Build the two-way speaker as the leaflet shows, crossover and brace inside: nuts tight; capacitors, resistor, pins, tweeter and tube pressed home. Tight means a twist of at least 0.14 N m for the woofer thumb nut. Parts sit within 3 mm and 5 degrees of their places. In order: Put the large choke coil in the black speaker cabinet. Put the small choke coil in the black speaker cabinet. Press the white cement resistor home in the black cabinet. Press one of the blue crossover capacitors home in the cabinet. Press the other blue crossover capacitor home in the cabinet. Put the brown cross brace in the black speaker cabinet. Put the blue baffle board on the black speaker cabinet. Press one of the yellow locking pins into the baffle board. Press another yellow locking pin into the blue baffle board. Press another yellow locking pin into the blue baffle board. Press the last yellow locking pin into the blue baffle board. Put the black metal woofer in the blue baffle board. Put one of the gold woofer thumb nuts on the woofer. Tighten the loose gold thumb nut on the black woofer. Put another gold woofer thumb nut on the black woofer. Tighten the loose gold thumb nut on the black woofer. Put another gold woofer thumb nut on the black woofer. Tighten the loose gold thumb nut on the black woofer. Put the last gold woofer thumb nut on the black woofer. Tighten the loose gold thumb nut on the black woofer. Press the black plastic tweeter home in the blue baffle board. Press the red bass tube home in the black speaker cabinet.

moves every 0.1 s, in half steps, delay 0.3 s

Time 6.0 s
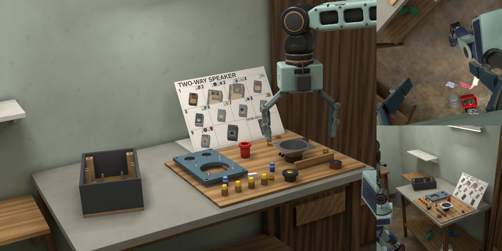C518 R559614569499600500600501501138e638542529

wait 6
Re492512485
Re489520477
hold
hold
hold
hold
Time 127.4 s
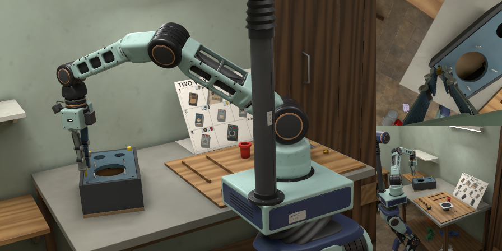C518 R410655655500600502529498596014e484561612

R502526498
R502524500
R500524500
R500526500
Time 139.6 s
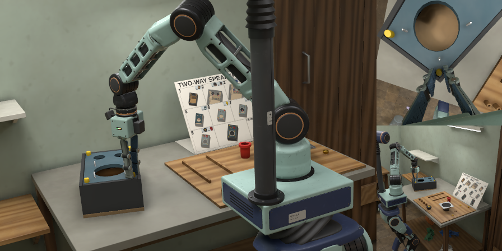C518 R445665660499600503545498589022e500544609

R517458510500502500500
R539452521500506498514e532478498
R565462535498512498500e541474504
R591478548498516500513e547472516
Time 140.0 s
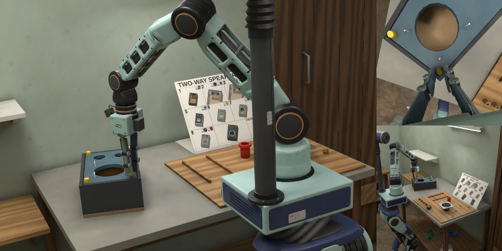C518 R446661660499600503545498589023e503542609

R605494558500516500500
R607504558500518498513
R604510554500518498500
R605512556500518498514
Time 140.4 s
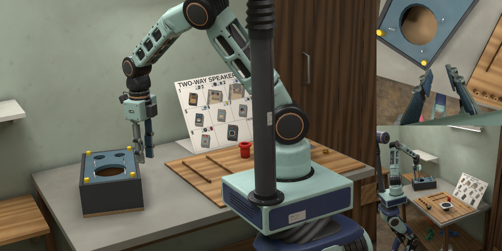C518 R462654669499600502553499585044e513536612

R607514558500516498500e518494526
R603514556500516498514e512498527
R603512556500518498500e512500531
R607512558500518500514e511502537
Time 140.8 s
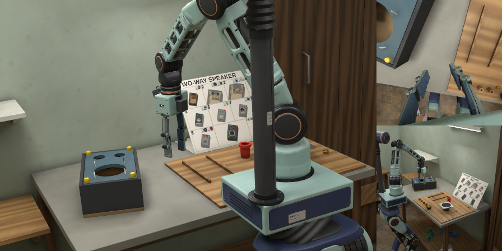C518 R485656681499600502564499577064e519533618

R607512556500518500500
R605512556502518498514
R605512558502518498500
R603512556500518498513
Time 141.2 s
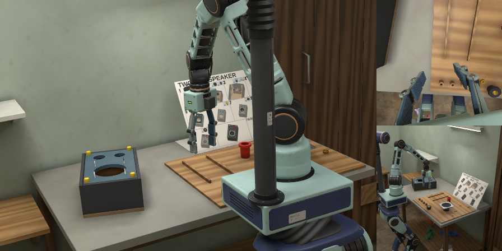C518 R505658692500600501572499569080e522533624

R605514558500518498500
R605514558502516498513e505522562
R607512558502516498500e509526563
R603510556502518500514e515528567
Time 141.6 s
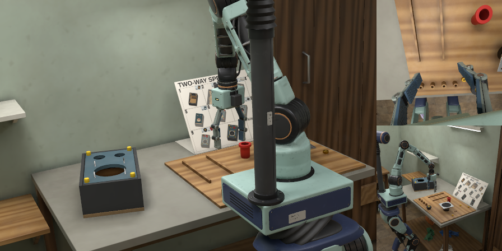C518 R531661705500600500582499557102e524536638

R605512558502518500500
R605514558502518498514
R602518554500516498500
R600522553500516500510
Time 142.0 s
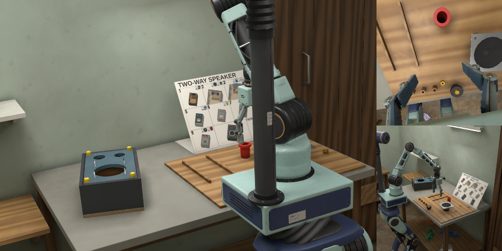C518 R551664716501600500588499548118e526541649

R583526545502514500500e532542558
R565526535502512498500
R539526523
R520522513
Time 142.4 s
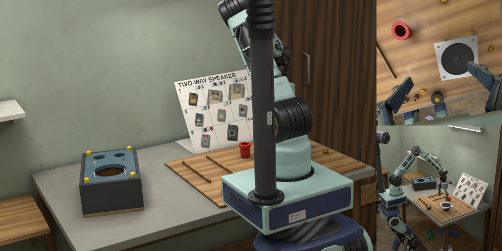C518 R574668728501600499593500536136e534549665

R506512503
R502504500502502500500
hold
hold
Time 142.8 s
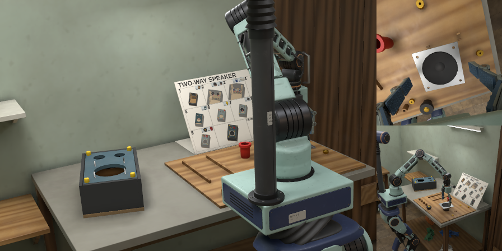C518 R584674733501600499595499531137e538556674

R498512500
R498526500
R500530500
R500524500
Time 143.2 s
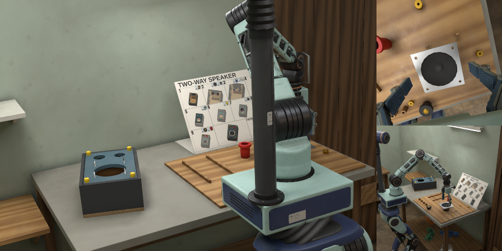C518 R584674733501600500595499530137e539556673

R500514500
hold
hold
R500500500500500500469
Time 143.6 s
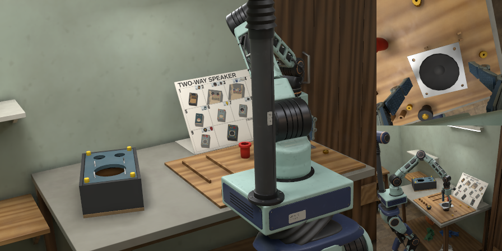C518 R584679733501600500595499530137e539559676

hold
hold
hold
hold
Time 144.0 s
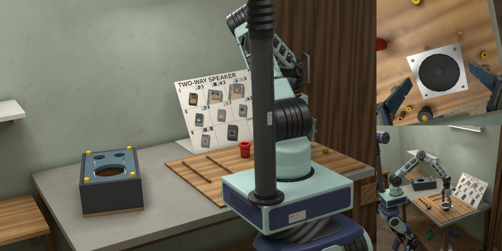C518 R584680733501600500595499530135e539559676

hold
hold
hold
R500486500
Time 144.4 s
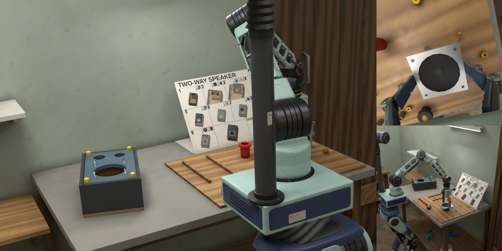C518 R584680733501600500595499530119e539559676

R498470498500498500500
R483446494502494500500
R460430485502490500500e474460455
R428434474500484500500
R404448465498476500500
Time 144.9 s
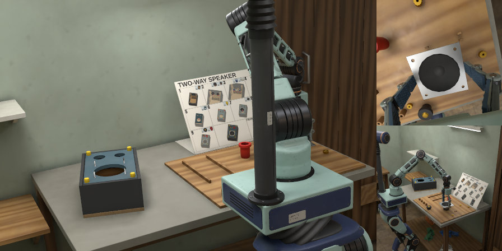C518 R584676733501600500595499531119e539558675

R393464458498472500500
R389472459500472500500
R387478457500472500500e467470438
R389480459498472502500e470476444
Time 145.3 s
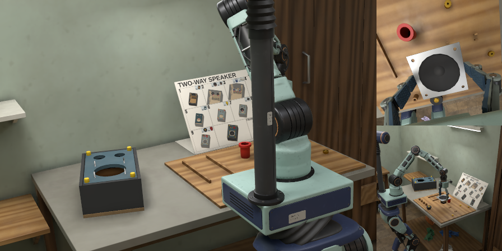C518 R567664727502600500589498545119e532548662

R387482459498472502500
R389482459498472500500
R387480457500472500500
R389482457500472502500
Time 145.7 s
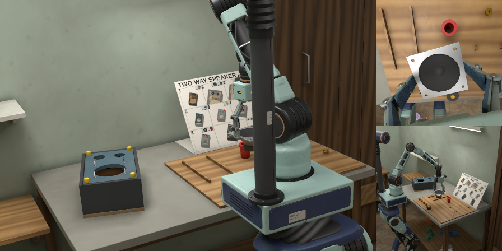C518 R542660718501600501578498563119e525541648

R389482459498472502500
R387480459498470500500e479498465
R387480459500470500500e477500465
R389482459500472502500e480502470
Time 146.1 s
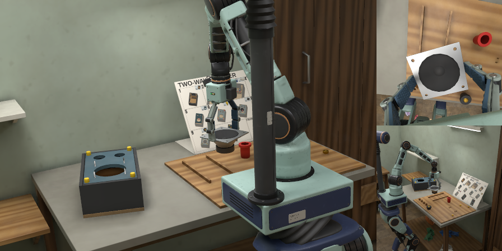C518 R518657709501600501563498578119e522537637

R389480459500472502500
R387480459500472502500
R387480457500472500500
R387480459498472500500
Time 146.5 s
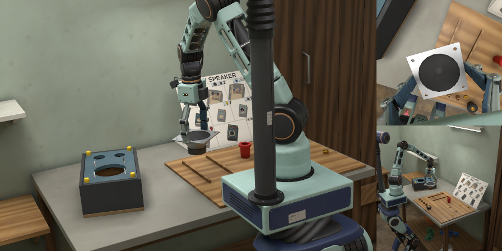C518 R494653701501600501545499590119e517537629

R387480459498470502500e464518485
R389482459500470502500
R387482457500472502500
R390482461500472502500
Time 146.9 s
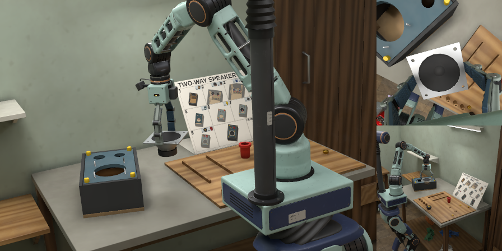C518 R469650692501600501525499597119e511539625

R388486461500472502500
R394492460500472502500
R410502466500476502500
R428510474500482502500
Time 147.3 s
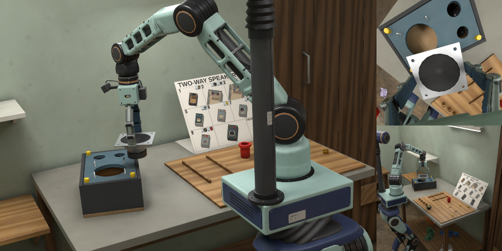C518 R441647682501600501500499600119e500546623

R458516486500490502500e473526496
R481518495
R498508500
hold
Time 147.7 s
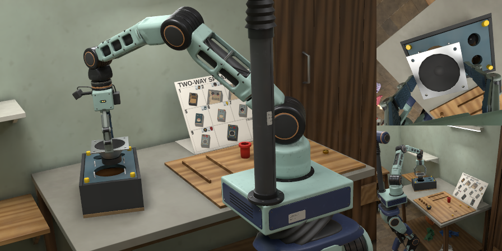C518 R426649676501600501487499599119e493553624

hold
hold
hold
hold
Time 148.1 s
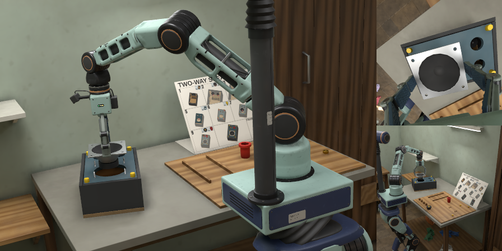C518 R425651676500600501486499599119e491555623

hold
R502496500
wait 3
R502508500
R502520500
R502526500
R500524498
R500524498
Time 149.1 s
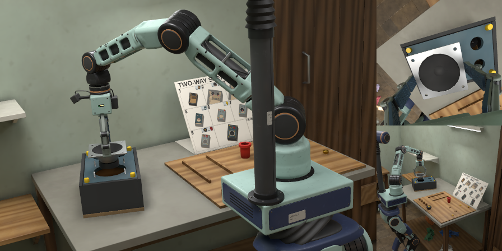C518 R425652676500600501486499599119e491555623

R500524500
R502524500
R502524500
R500522500
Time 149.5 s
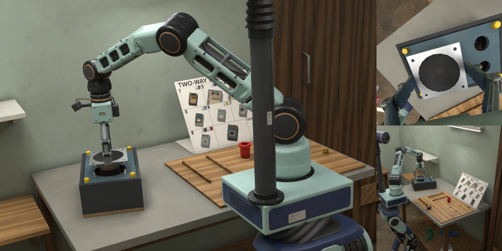C518 R425659676500600501486499599119e489557624

R500522500
R500520500
R500516500
R500508500
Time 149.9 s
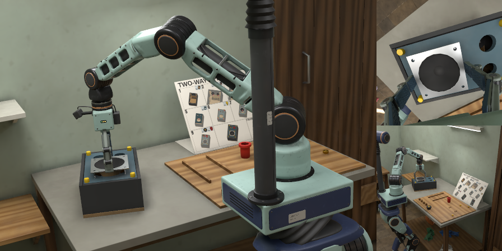C518 R425665676500600501486499599119e488558624

hold
hold
R502502500502500500510
R502502500502500500507
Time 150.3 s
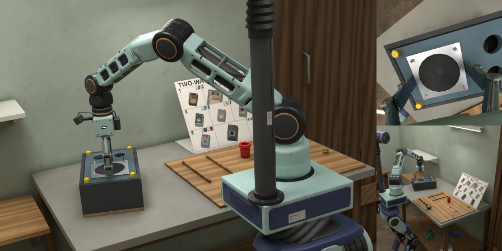C518 R425669676500600501486499599119e487560625

hold
hold
hold
hold
hold
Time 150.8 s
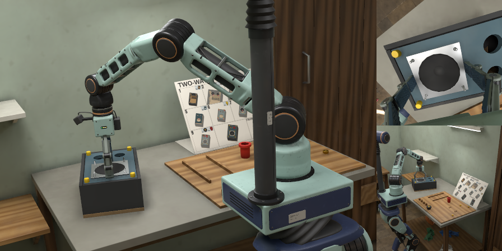C518 R425669676500600501486499599123e487560625

hold
hold
hold
R498500498
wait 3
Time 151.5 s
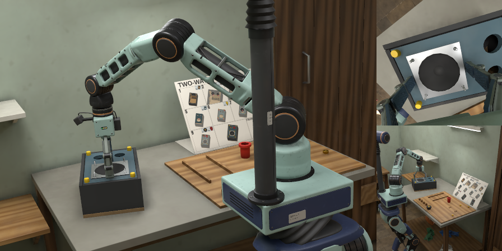C518 R425669676500600502486498599126e487560625

R502486502
R509470507498502502495
R532456524499512504500
R557452545501520504490
